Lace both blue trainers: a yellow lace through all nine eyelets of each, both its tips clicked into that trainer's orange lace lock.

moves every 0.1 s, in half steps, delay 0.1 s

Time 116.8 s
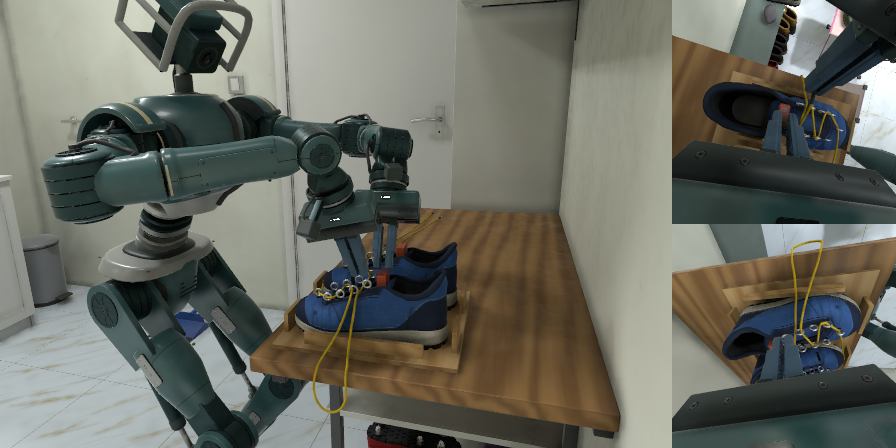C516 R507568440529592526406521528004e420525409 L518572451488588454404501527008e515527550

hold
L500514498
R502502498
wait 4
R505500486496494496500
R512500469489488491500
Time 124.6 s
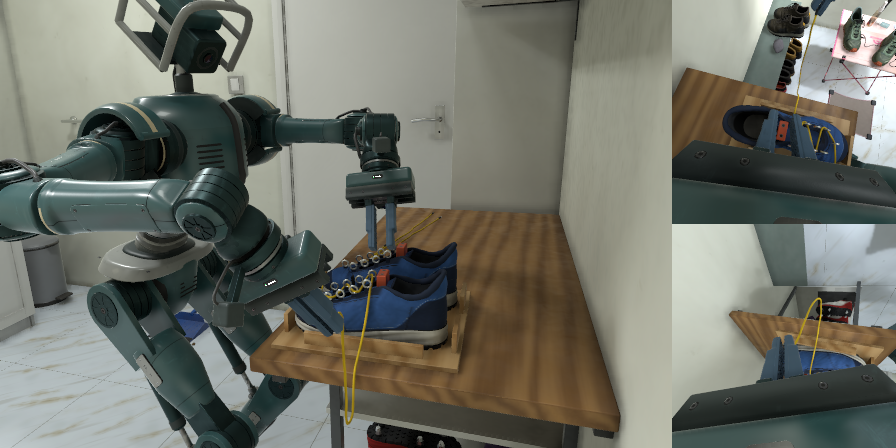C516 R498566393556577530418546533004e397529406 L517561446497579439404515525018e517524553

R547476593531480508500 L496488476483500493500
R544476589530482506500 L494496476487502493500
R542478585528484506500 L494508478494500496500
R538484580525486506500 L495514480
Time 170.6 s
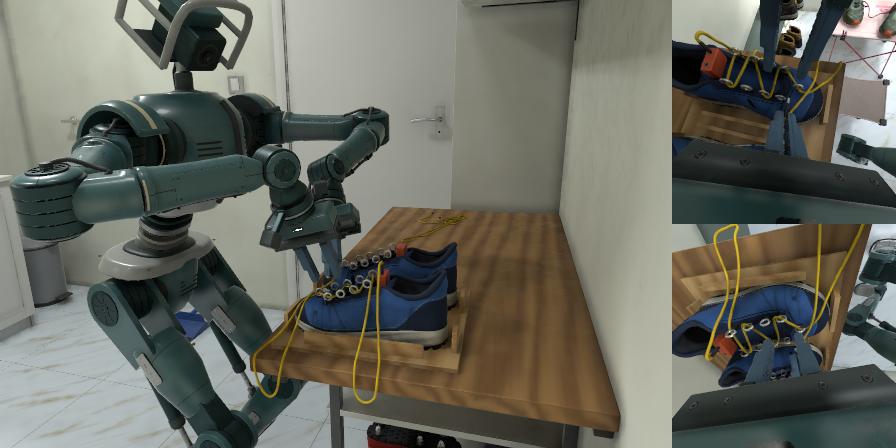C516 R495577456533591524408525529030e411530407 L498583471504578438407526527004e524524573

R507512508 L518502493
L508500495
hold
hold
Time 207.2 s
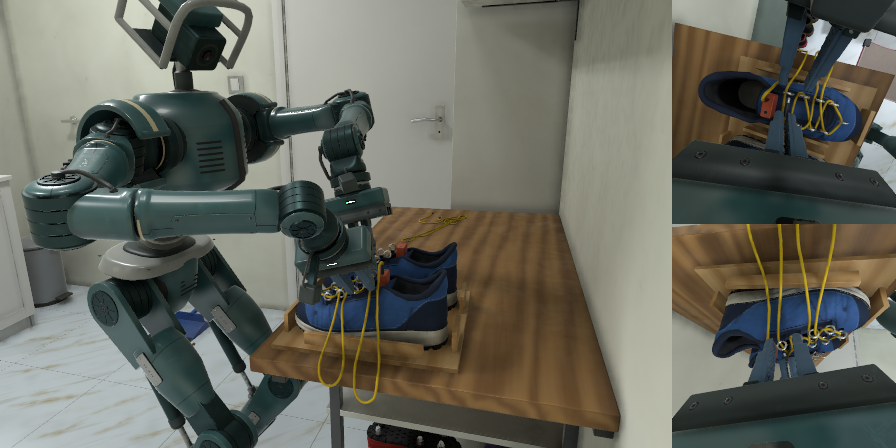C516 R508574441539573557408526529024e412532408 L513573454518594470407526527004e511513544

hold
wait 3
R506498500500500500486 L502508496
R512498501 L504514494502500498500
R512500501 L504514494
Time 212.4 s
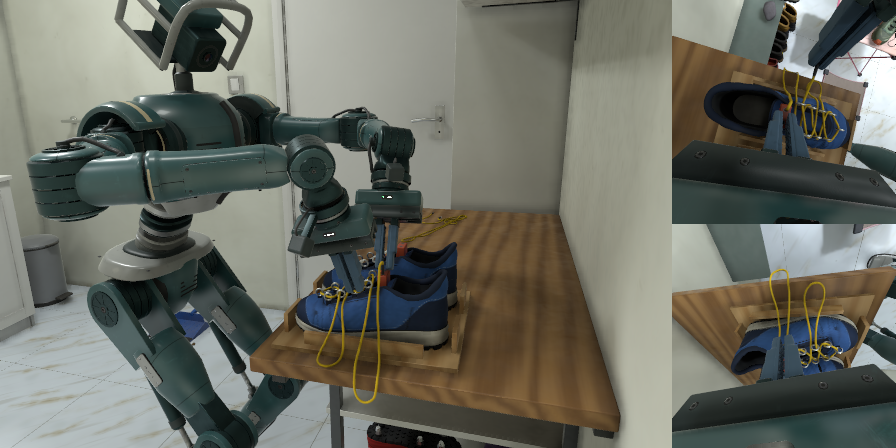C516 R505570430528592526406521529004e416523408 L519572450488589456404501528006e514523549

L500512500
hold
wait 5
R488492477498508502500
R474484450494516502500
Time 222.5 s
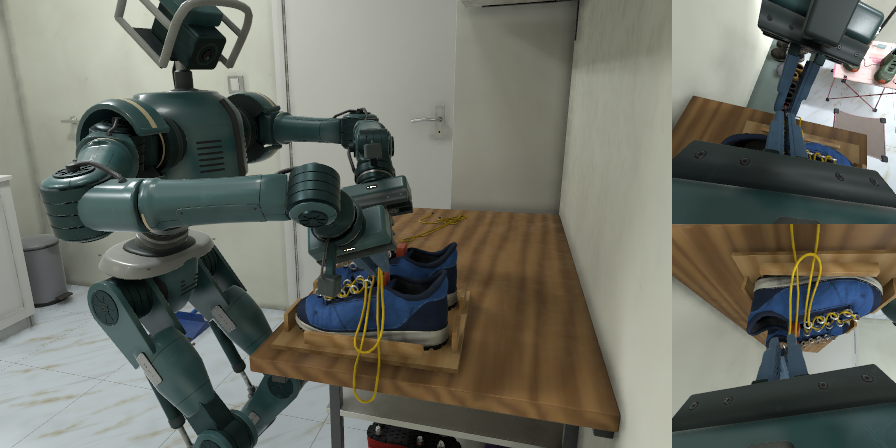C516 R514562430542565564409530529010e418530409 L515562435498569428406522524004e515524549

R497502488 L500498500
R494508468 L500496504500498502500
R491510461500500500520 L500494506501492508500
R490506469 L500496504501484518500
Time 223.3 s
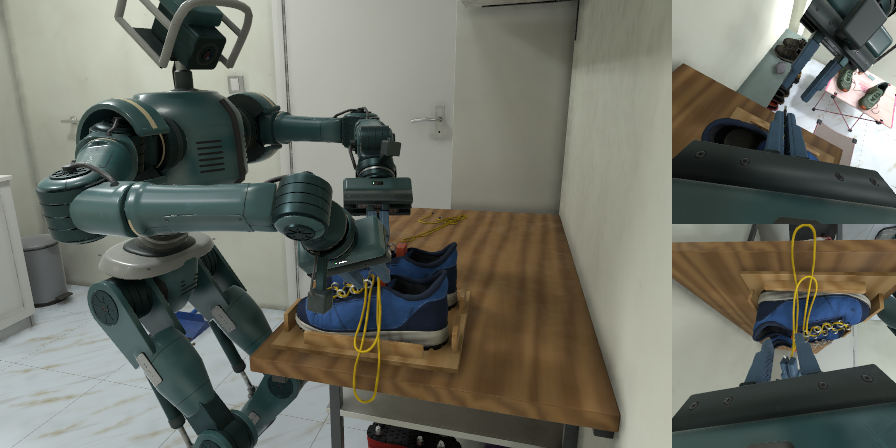C516 R511563421542565564409531529030e417531409 L516561436497570429400494499004e515523550

R484498475 L500502502507442564500
R484496475 L500500502505442564500
R486496475 L500500504505440564500
R484496475 L498500504505440564500
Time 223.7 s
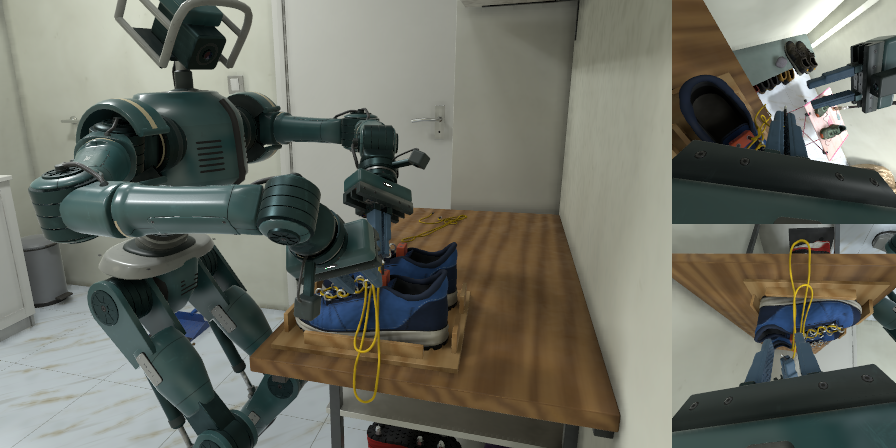C516 R507563415542565564409531529030e415530408 L516561437494571430428449454004e515524550

R484498475 L500500502507440564500
R484498475 L500500502507440564500
R486496477 L500500502507440564500
R484496475 L500500504509440564500
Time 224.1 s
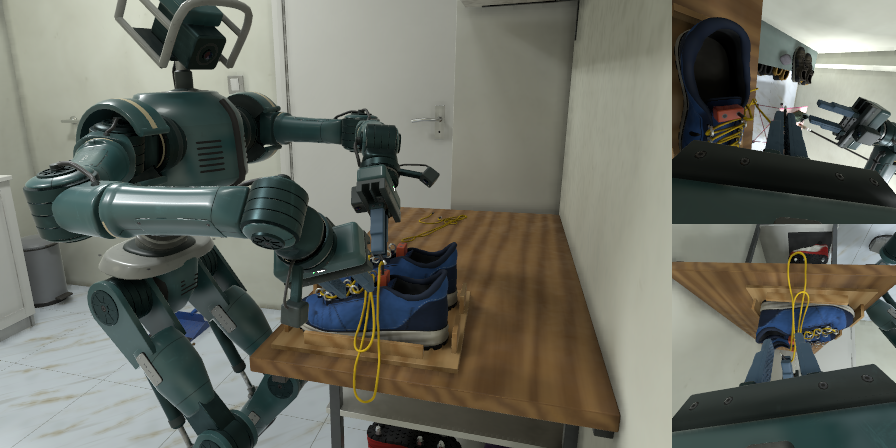C516 R504562410542565563409531529030e414530408 L515561438492571430483430430004e515524550

R484496475 L500500504509440564500
R484498475 L500500502509440564500
R486498477 L500502502511440563500
R486498475500500502500 L500500504511440563500
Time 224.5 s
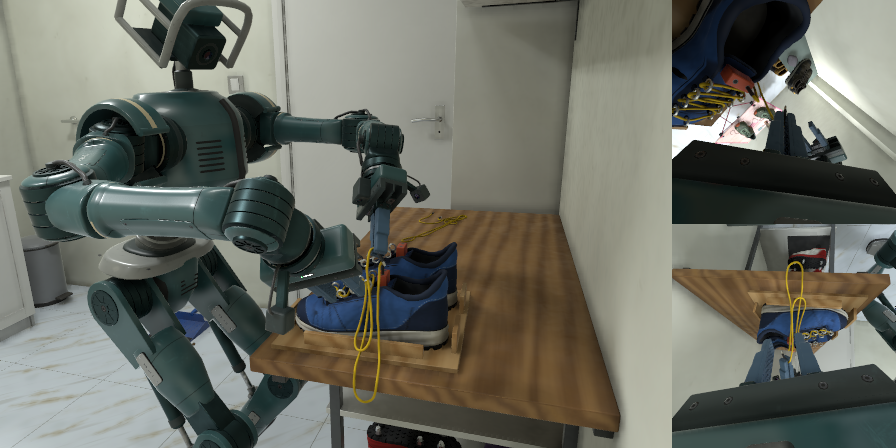C516 R501561406542565563409531529030e413529408 L516561438490572431538439431004e515525551

R484496475 L498498504511440563500e502490500
R484496477 L500500502511440563500
R486498477 L502500504510444557500
R489498481 L501500508511452547500
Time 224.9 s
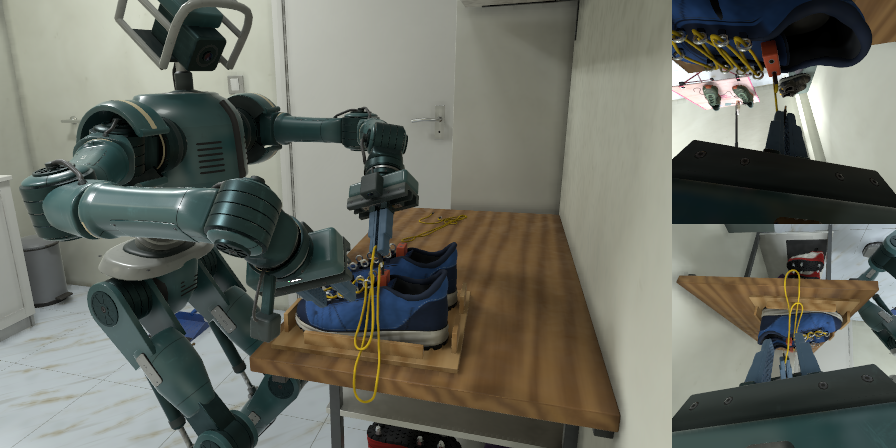C516 R498561400542565564409530529030e413529408 L516561439487572432585473455004e515523551

R493498486 L506498524520466533500
R495498492 L511498547535480516500
L516500557540492505500
L514504551536498499500
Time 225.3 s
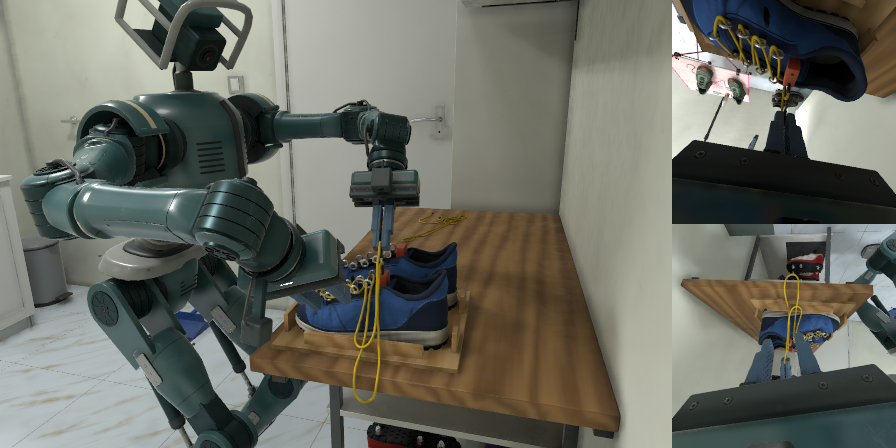C516 R496560398542565564409530528030e414529408 L517561446487581443596496473004e516519551

L510514533524502498500
L505522516
L500522504504500500500
L500512500
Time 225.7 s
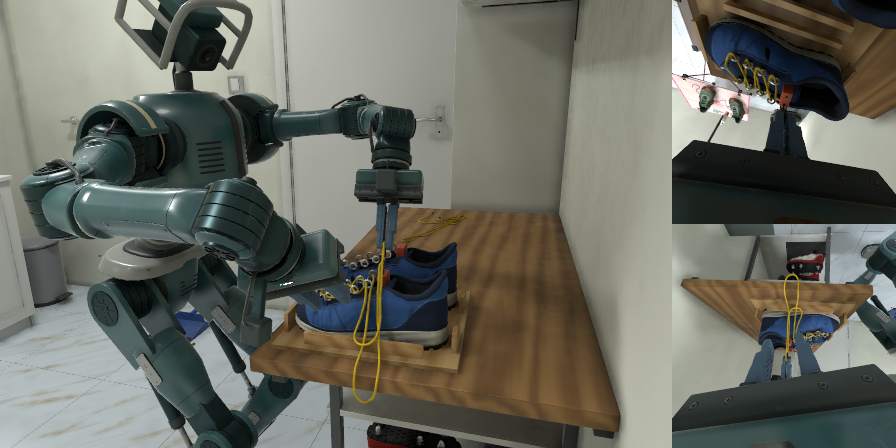C516 R496560398542565564409530528030e413529408 L519564452488589455596500472004e515516550

hold
hold
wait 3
L500508502
L500514502498502500500
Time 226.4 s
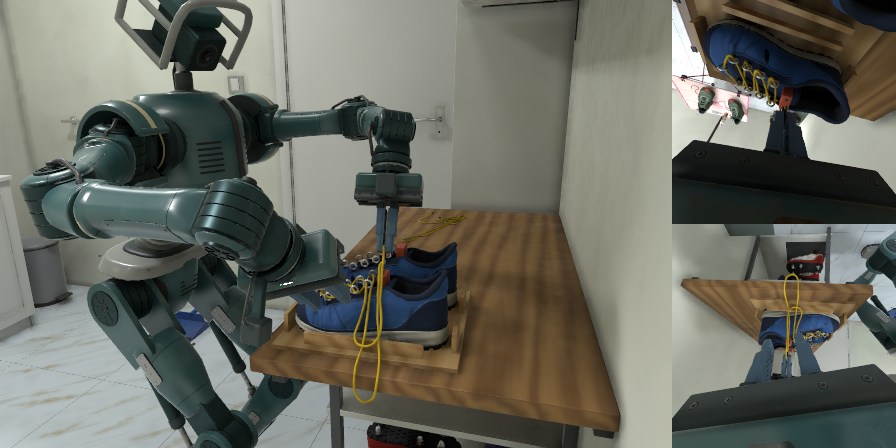C516 R496560398542565564409530528030e413529408 L519565452488589456596499473004e515517550

L500516502
L500510500
L500506498
L500504498
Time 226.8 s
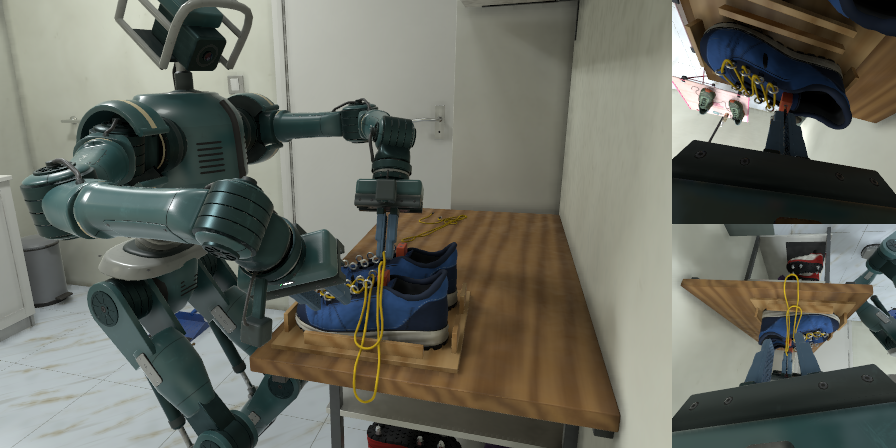C516 R496560398542565564409530528030e413529408 L519567452487588455596499472004e515519550

L500506496
hold
L500506496
L498508496
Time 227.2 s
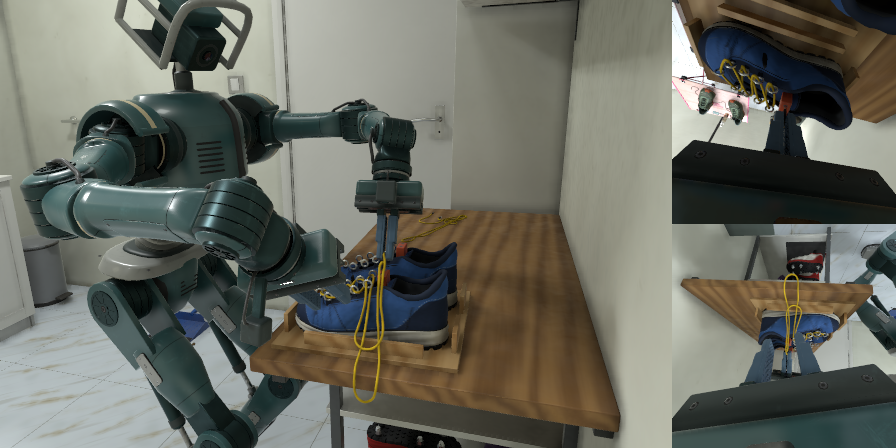C516 R496560398542565564409530528030e413529408 L519568451487588455596499472004e515519550

hold
L500508500
hold
hold
L500506502
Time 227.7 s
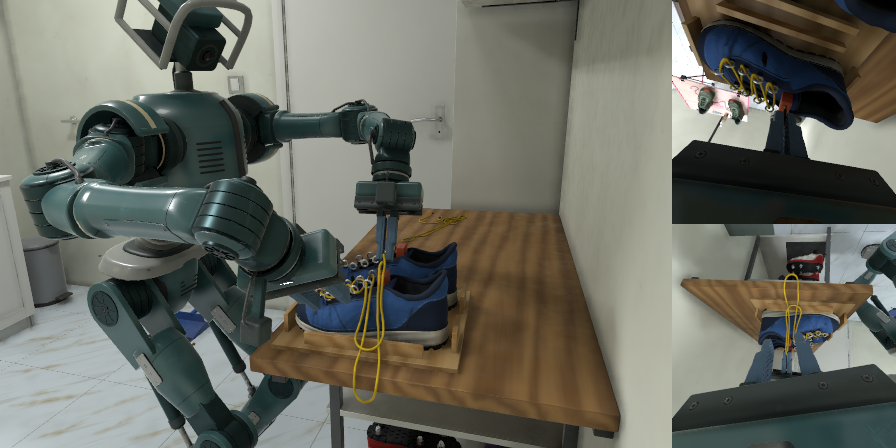C516 R496560398542565564409530528030e413529408 L519568451487588455596499472004e515519550

L500506504
L500508506
L500510506
L500514504
L500516504
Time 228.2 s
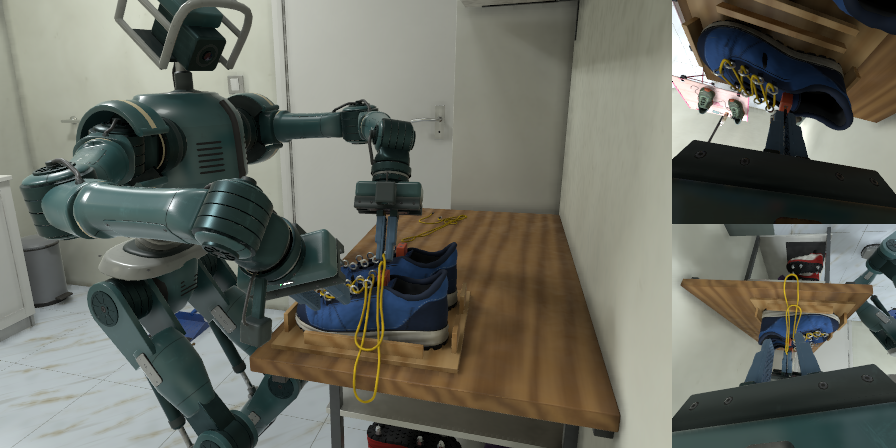C516 R496560398542565564409530528030e413529408 L519568451488588454596499472004e515519551

L502518504
L502520504
hold
L500510502
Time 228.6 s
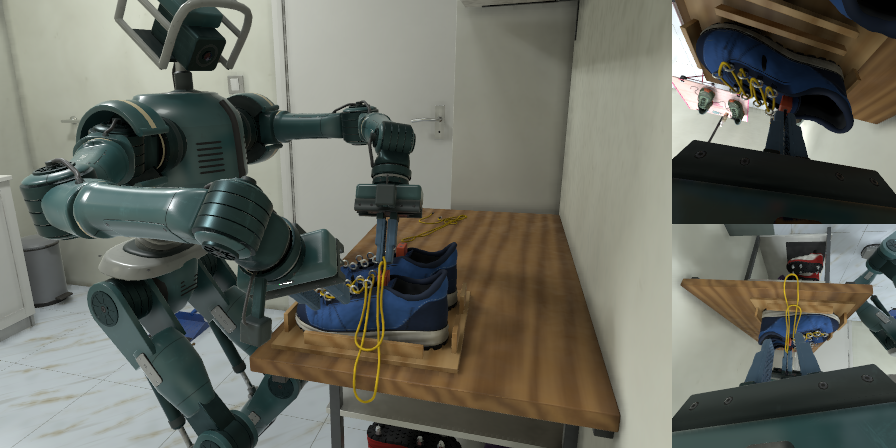C516 R496560398542565564409531528030e413529408 L519570452487588454596499472004e516520551

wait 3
L500504502
L500498500
hold
hold
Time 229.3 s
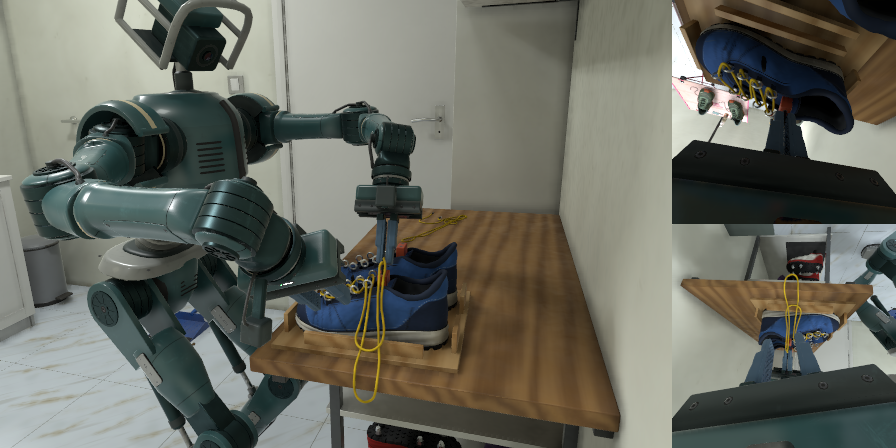C516 R496560398542565564409530529030e413529408 L519570452487588455596499472004e515520551

hold
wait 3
L500500500500500498510
L500502500500500498506
L500502500500500500500
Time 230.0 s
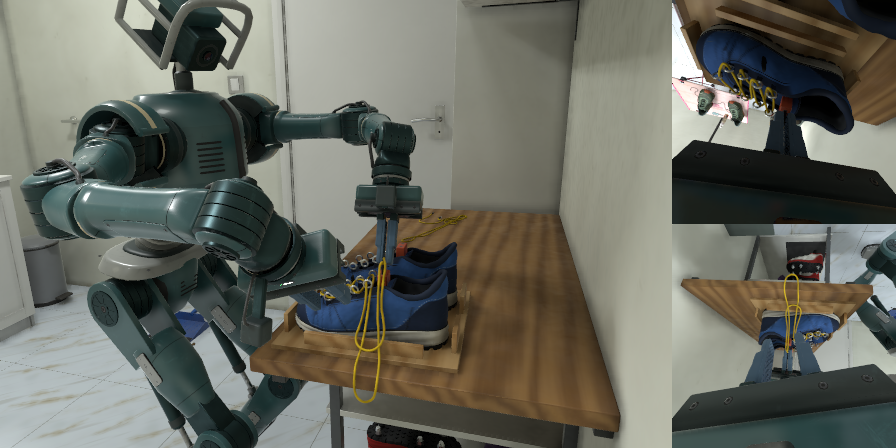C516 R496560398542565564409530528030e413529408 L519570452488589455596499472011e515520550

hold
L500500502
L500496504
L503492508
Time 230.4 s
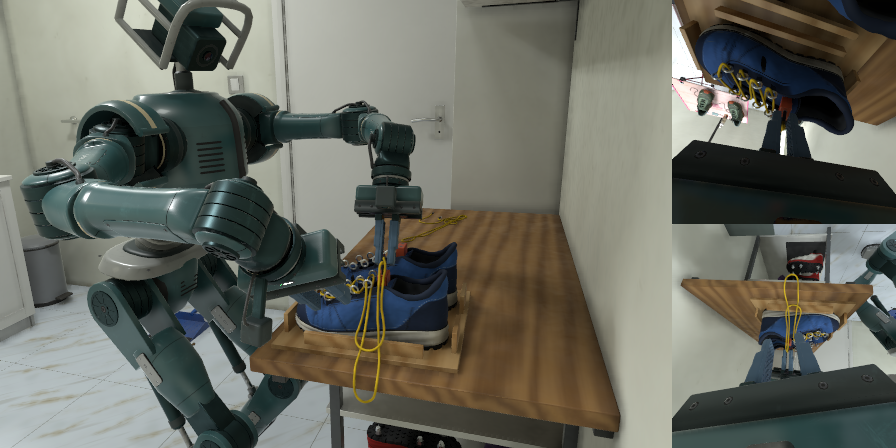C516 R496560398542565564409530528030e413529408 L519570452488589455596499472009e515520551

L505486516
L508482526
R500500500 L508476531
L509472535500500500521
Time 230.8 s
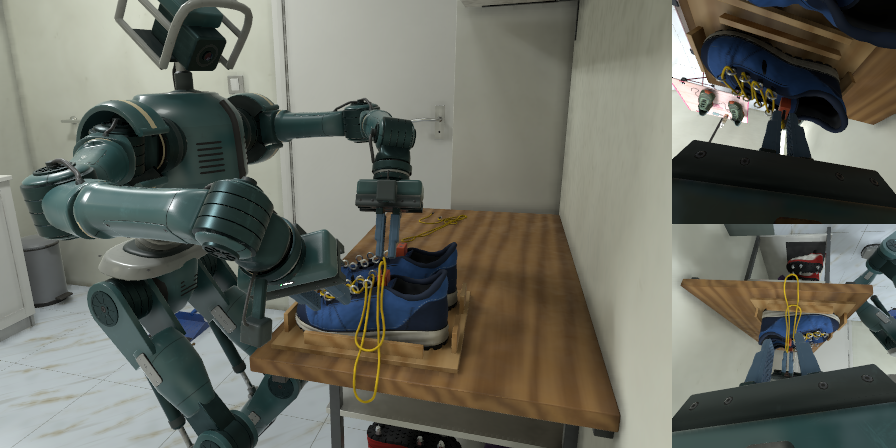C516 R496560398542565564409530529030e413529408 L520567456488589455596499472009e518517556

L505466544
L502460554500500500540
R500498504500496500500 L499450568500500500535
R499496510498488500500 L498444580
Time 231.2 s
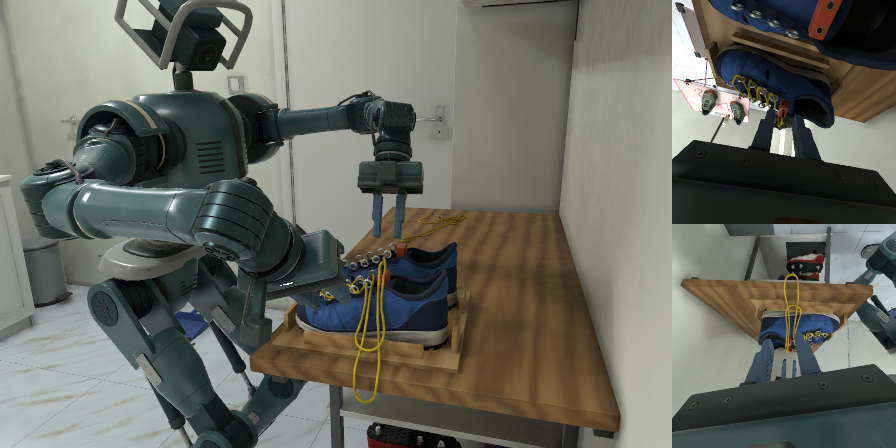C516 R496560398542565564409530529030e413529408 L521560464488588455596499472030e521514563

R498492526492472503500 L502450582
R495488540486458505500 L506464578
R496484554482444507500 L509478576
R494480559480436507500e561470516 L509482576
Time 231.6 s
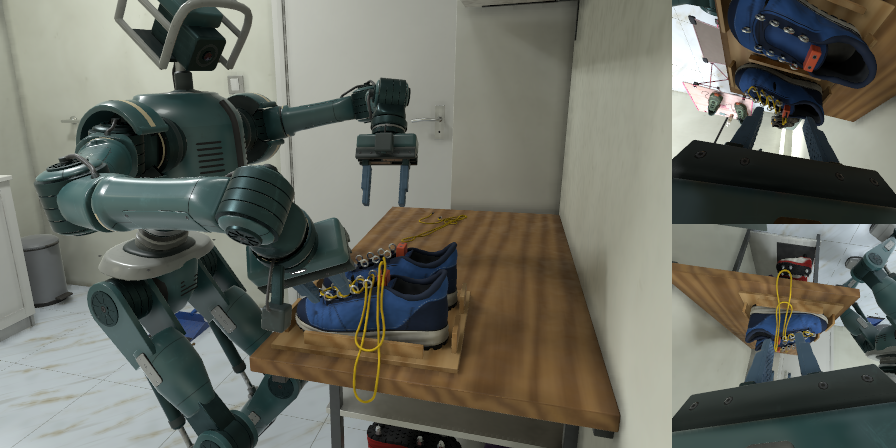C516 R496559403529569567405530510030e419528409 L522550481488588455596498472056e523509580

R496478560480432507500 L509484578
R496480558480432507500 L509484578
R496482558480432507500e552464526 L511484575
R496482556480432503500e544446523 L511486573
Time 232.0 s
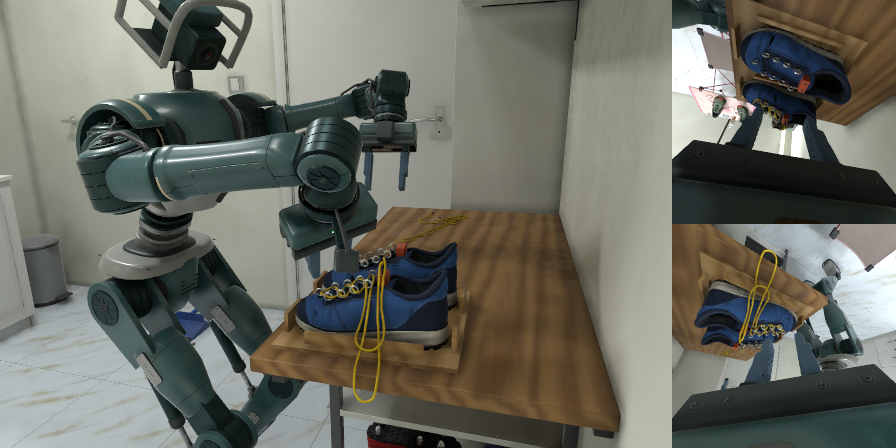C516 R495555416493579561411523461030e431522413 L524547497488588455596499472056e524508595

R498484554480432499500e536440524 L511488573
R502488552482432495500e530442524 L513492573
R504494552483432493500e522446525 L515500571
R506494552483432489500e516440525 L515500569
